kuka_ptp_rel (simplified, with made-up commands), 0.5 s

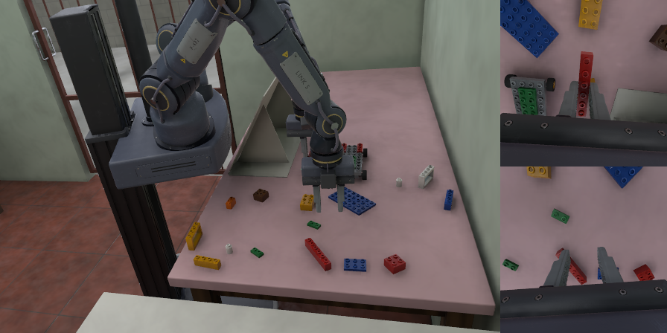R joints 34 38 3 110 -44 28 -69, 378 -384 834, 0 0 -100, 97 -23 0, 38. L joints -32 73 17 85 -46 46 -32, 387 -149 836, 0 0 -100, -94 33 0, 14. Torso joints 574. Base. Camera 197 -1153 1417, 2 87 -50, 99 -10 -14

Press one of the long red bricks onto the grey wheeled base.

R: PTP_REL {A1 13.98, A2 3.42, A3 3.64, A4 -0.88, A5 -9.32, A6 -3.98, A7 -28.52}
L: PTP_REL {A1 8.89, A2 3.57, A3 -0.16, A4 -11.45, A5 0.65, A6 4.35, A7 -13.47}
L: GRIP(0.0)
SET_base({forward 0.0, left 0.0, turn_left -0.05})
